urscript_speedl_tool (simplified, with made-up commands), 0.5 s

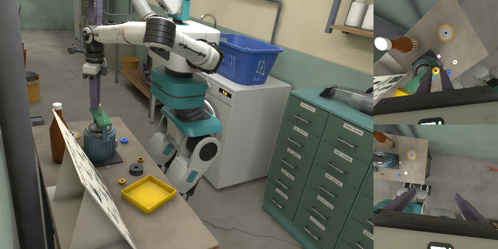R -390 227 1462, 0 100 0, -48 0 88, 128. L -295 473 1092, 0 100 0, 2 0 100, 23. Base. Camera 1432, 5 43 90, 99 -11 0

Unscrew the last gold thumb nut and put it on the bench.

right: speedl(in_tool([0.000, 0.000, 0.000, 0.00, 0.00, 0.00]), a=5)
right: rq_move(0)
left: speedl(in_tool([0.000, 0.002, 0.000, 0.00, 0.00, -2.09]), a=5)
left: rq_move(255)
set_base([0.000, 0.000, 0.000])
